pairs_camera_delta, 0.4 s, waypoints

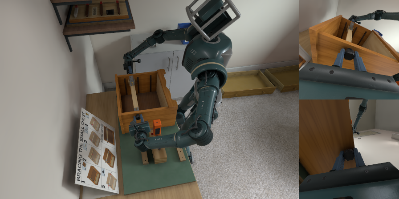R -139 -184 1334, 17 74 -65, 5 -67 -74, 29. L -68 107 1074, -14 -56 82, 97 -25 0, 29. Base. Camera 1850, 0 -67 -75

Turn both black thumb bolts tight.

R: position x=+0 y=+0 z=+0 rotation rx=+2.2 ry=+10.3 rz=-9.3 grip=-2 | L: position x=+0 y=+1 z=+1 rotation rx=-2.8 ry=-10.3 rz=+9.2 grip=-2 | base forward=+0 left=-1 turn_left=+0.0
